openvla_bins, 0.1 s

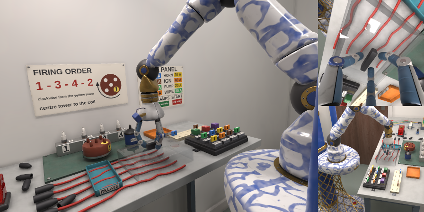R -21 130 633, 7 98 18, -57 -11 82, 40, tips 0 -28 147, 24 14 147, -25 14 146. Base. Camera 304, -6 -98 -17

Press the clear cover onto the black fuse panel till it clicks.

128 128 128 128 128 128 58 128 130 128 126 127 128 130 127 128 128 128 128
